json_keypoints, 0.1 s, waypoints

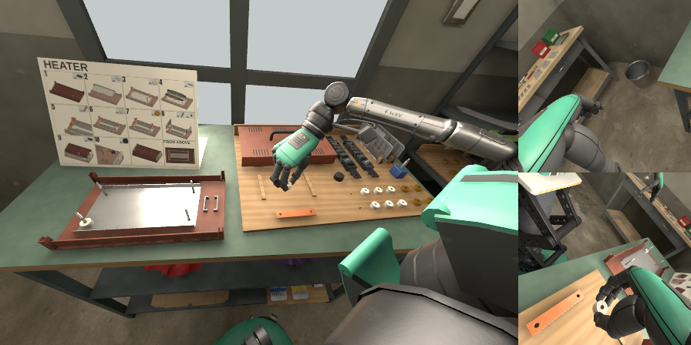R 343 -321 102, -1 -1 -100, 2 100 -1, 14, tips 15 31 124, 24 60 125, 6 61 125, -10 43 56, -22 42 51. L 377 424 166, -1 1 -100, -85 -52 1, 96, tips 15 12 123, 21 -106 124, 4 -106 125, -13 -107 122, -28 -104 102. Base. Head -35 37. Camera 140 -50 447, 55 -46 -70, -57 -82 9
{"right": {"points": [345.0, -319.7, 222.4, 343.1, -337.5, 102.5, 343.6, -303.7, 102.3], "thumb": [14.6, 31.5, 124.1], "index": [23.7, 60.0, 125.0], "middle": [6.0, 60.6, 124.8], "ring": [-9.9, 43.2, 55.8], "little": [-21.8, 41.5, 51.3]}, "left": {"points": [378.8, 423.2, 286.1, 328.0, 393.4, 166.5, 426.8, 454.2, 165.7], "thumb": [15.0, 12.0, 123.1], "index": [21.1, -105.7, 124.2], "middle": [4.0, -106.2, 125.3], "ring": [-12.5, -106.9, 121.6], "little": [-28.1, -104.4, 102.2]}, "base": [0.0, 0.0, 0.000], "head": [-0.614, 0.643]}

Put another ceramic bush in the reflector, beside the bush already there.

{"right": {"points": [401.4, -237.2, 221.9, 400.5, -247.7, 101.9, 401.4, -227.7, 101.9], "thumb": [16.3, 40.8, 121.4], "index": [22.6, 54.5, 123.3], "middle": [5.6, 56.4, 123.3], "ring": [-10.0, 43.6, 55.6], "little": [-20.8, 40.3, 52.6]}, "left": {"points": [378.6, 424.4, 286.8, 327.9, 394.2, 167.3, 427.2, 454.1, 166.3]}, "base": [0.3, 0.5, 0.000], "head": [-0.602, 0.640]}
